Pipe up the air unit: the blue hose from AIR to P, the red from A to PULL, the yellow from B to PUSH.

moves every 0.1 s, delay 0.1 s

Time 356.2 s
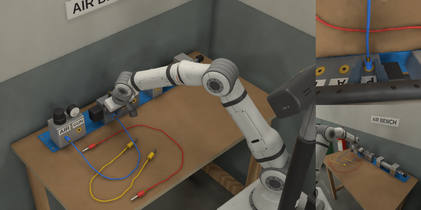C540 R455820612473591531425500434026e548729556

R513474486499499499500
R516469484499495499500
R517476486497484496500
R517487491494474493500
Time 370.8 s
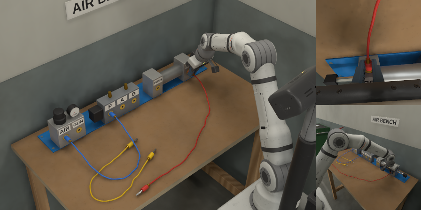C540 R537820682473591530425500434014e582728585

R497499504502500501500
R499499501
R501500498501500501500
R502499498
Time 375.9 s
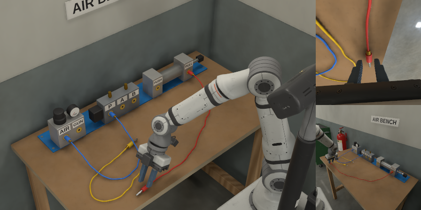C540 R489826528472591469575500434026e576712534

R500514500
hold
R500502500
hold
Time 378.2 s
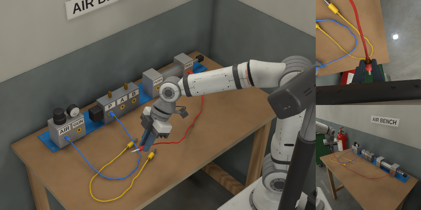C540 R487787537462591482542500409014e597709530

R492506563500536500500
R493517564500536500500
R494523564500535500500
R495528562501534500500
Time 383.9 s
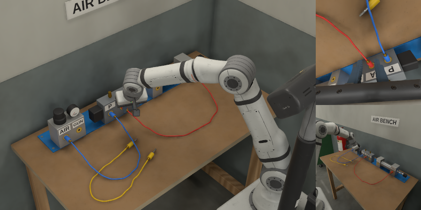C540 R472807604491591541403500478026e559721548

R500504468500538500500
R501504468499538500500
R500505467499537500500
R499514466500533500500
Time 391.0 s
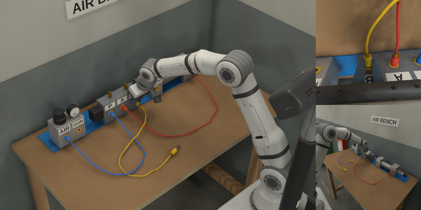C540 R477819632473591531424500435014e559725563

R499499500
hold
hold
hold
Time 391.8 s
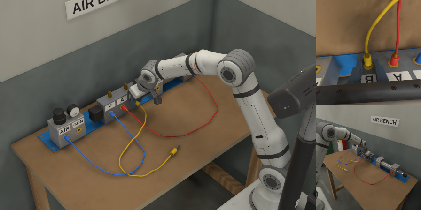C540 R477819632471590533424500435026e560724561

R509503490
R509504489499500499500
R509503490499500499500
R508502492
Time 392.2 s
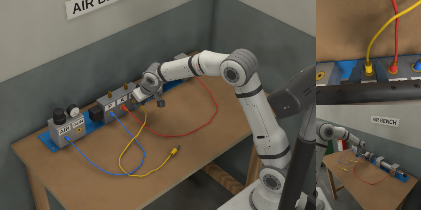C540 R481820628472590532424500434026e562722560

R505502495
hold
hold
R500500500499500500474
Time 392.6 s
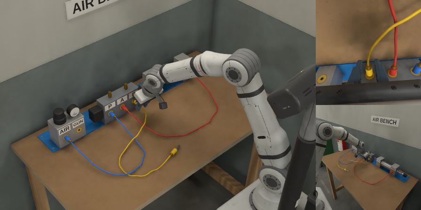C540 R483821626472591532424500434026e564721558

hold
R501500500500500500500
hold
hold
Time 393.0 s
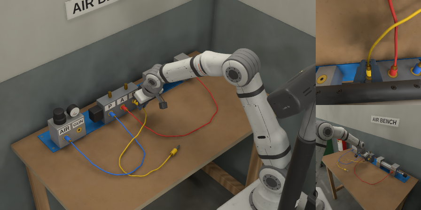C540 R483821626472591531424500434009e564721558

hold
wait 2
R497499503
R495499506501499500500
R492499509
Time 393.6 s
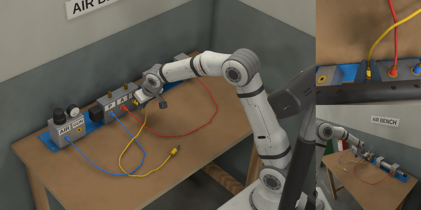C540 R483821626473591531424500435008e563722559

R489499513502500502500
R486499516503500503500
R484499517
R486498515
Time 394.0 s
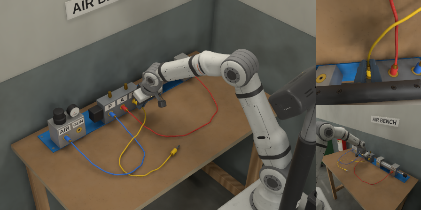C540 R482821627474592530425500434008e562723560

hold
hold
R492499509
R495500505503500503500
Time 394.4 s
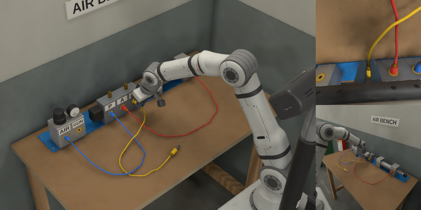C540 R481821628474592530425500434008e561723560

R498500502502500502500
R501500499500500501500
R501500498
hold
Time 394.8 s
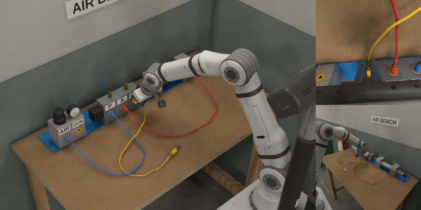C540 R481821628473591531425500434008e562722560

hold
R501500499
R500500500500500500518
hold
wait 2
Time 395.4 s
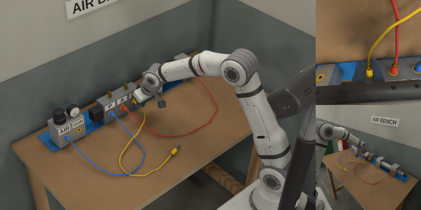C540 R481821628472591532424500434020e563722559

hold
hold
R504498493500505500500
R510496484500511500500
R517493471500520500500
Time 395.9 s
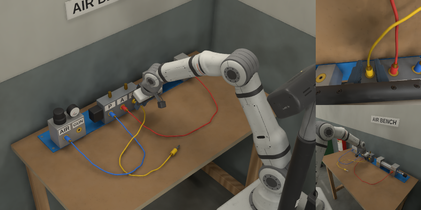C540 R482821627473591532423500436026e563722559

R523492462500527500500
R527490455500533500500
R530489451499536500500
R531489448499537500500
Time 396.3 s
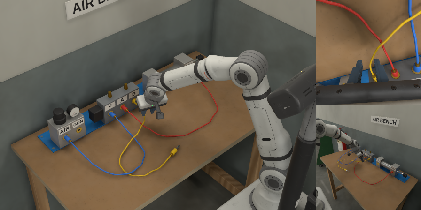C540 R491817612486591540405500468026e569717548

R532490447499537500500
R532490447499538499500
R531492447499537499500
R528503451499531499500
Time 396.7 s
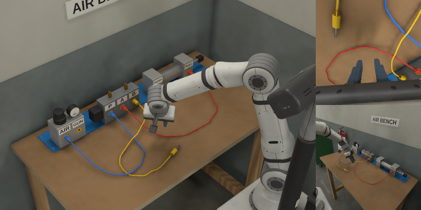C540 R504813590508591541402499521026e575713539

R523514458500523500500
R515519472499513500500
R508517484499505499500
R504511493
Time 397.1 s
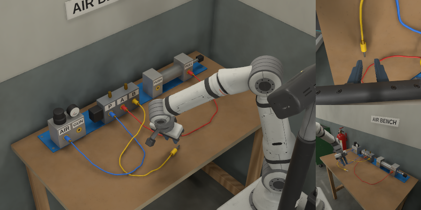C540 R514816573522590537415499553026e577712535

R501505498499501500500
R500500500
hold
hold
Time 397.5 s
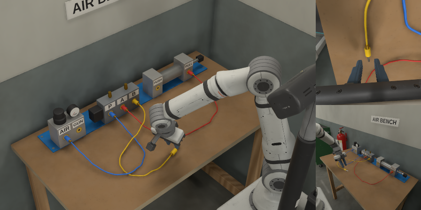C540 R515819571523591536416500554026e576713535

hold
R500507500
R499515500
R499520500
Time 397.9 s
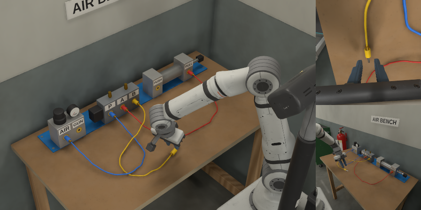C540 R515821571523591535416500554026e576713535

R500520500
R501517500
R500513500
R500507500
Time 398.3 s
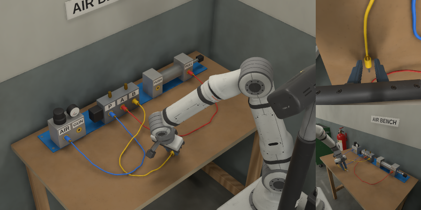C540 R514829571523591535416500554026e571714536

R500502500
hold
R500500500500500500474
hold
hold
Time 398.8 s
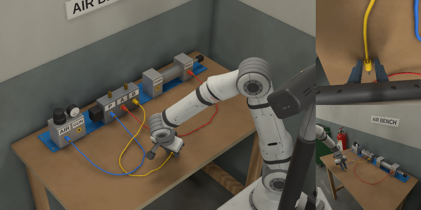C540 R514830571523591535416500554026e569715536

hold
hold
hold
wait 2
R500491500
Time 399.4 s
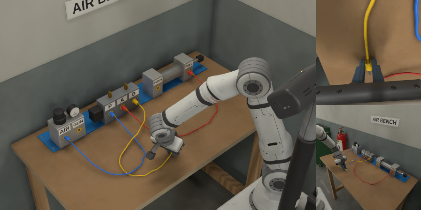C540 R514830571523591535416500554014e569715536

R500480500
R501467503500498500500
R501461509500495500500
R501465525500487500500
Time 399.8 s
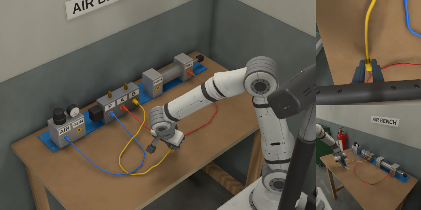C540 R514820572522591536415500552014e574713535

R502475541501477500500
R503488554501470500500
R503498559501466500500
R502503561501465500500
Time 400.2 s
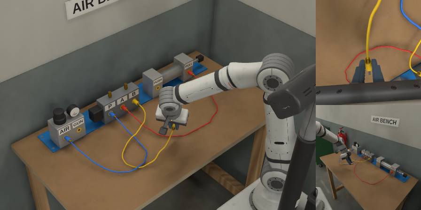C540 R515811590508591541402500520014e584711536

R502504561501465500500
R503504558501467500500
R502504555501468500500
R500505552501470500500
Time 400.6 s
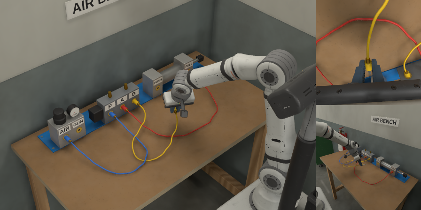C540 R516813615488591540404500471014e586711541

R499505552501472500500
R495509547501477500500
R489512540501484500500
R486512530501491500500
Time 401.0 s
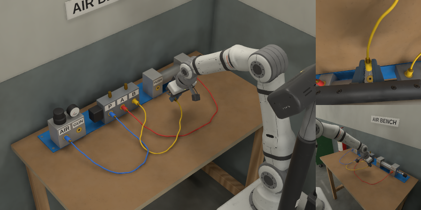C540 R515816635474591533421500439014e582714553

R487510520
R492506511
hold
hold
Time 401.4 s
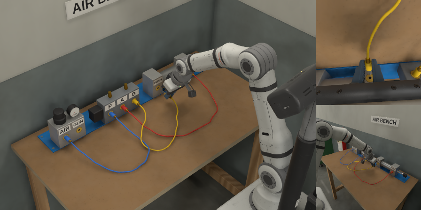C540 R511820643473591532424500435014e576718562

hold
R499500501
R496500505
R493500508
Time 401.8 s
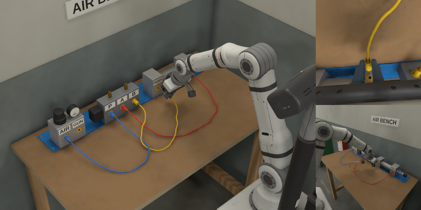C540 R510820643472591532424500435014e576718562

R492500510499499499500
R492500509
R491500510500500500500
R491499510501500501500
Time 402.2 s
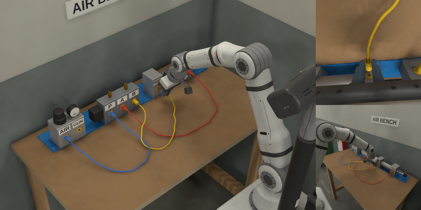C540 R507820647473591531425500434014e574720565

R489499512501500501500
R487498514502500502500
R484498517
R485499517
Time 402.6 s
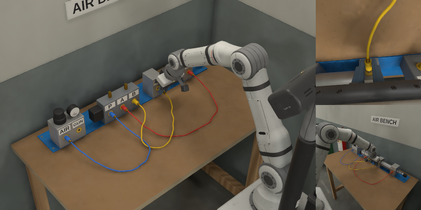C540 R504820650474592530424500434014e571722568

R485499517
R487499515
R489499513504500504500
hold
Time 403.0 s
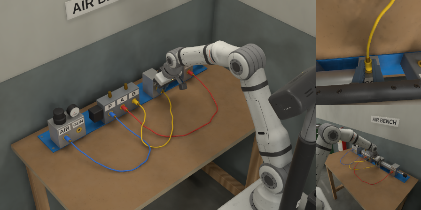C540 R503820652474592530425500434014e569724571

R490499511
hold
R491499510
R493499507504500503500
R496499504503500502500
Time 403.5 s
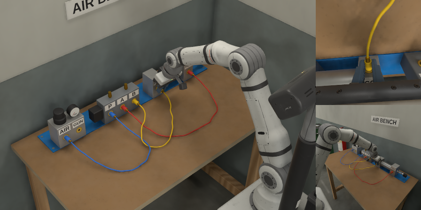C540 R502820653474592530425500434014e569724571

R499500501
R501500498502500502500
R501500498501500501500
hold
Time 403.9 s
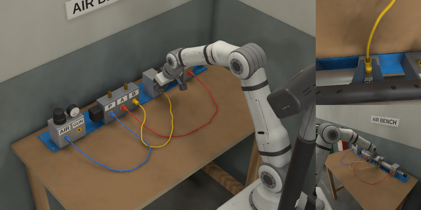C540 R502820653473591531425500434014e570723570

hold
hold
R500500499500500500512
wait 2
R500500500
R501499500
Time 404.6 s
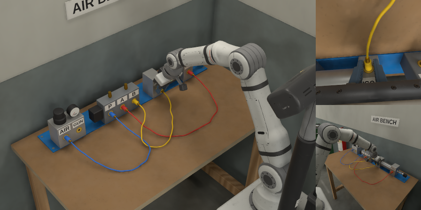C540 R502820652473591531425500434026e570723570

R503492497
R507483492
R512473486
R515467483
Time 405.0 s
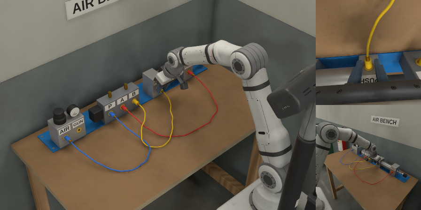C540 R504817651473591531425500434026e572722567

R518465479
R521467477500500500534
R522469475
R522473475
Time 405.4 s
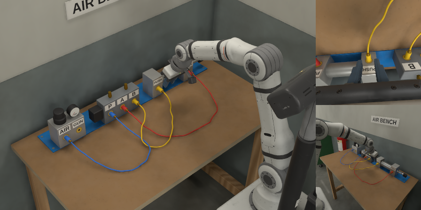C540 R511803643473591532425500434026e581715556

R517479480
R512486486
R506493493
hold
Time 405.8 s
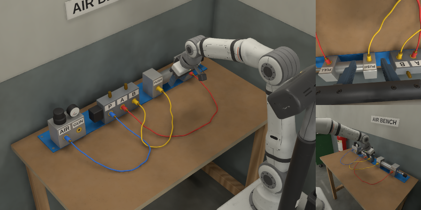C540 R518794634473591532425500434059e589711546

hold
hold
hold
R497506504500500500466
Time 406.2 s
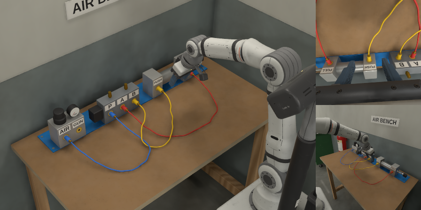C540 R519793633473591531425500434060e590711545

R492514509
R487523515
R484529519
R483531519
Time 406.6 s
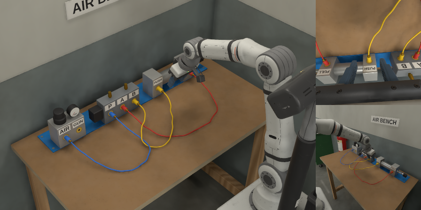C540 R516798637473591531425500434046e586712550

R485530518
R488526514
R490523512
R492520509
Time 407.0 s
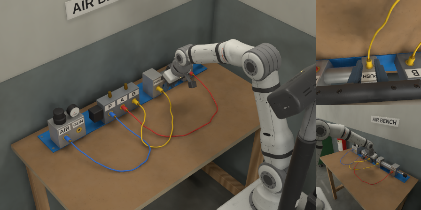C540 R510811644473591531425500434026e578717560

R493517508
R494514506
R495513505
R498508503
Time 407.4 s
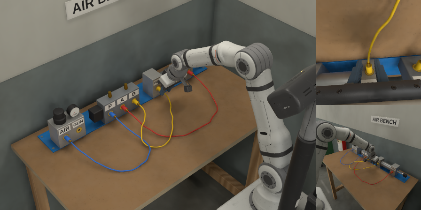C540 R507819648473591531425500434026e573720566

hold
R500499500
R500499500500500500474
hold
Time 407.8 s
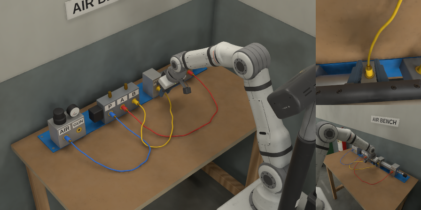C540 R506821649473591531425500434026e572721567

hold
hold
hold
hold
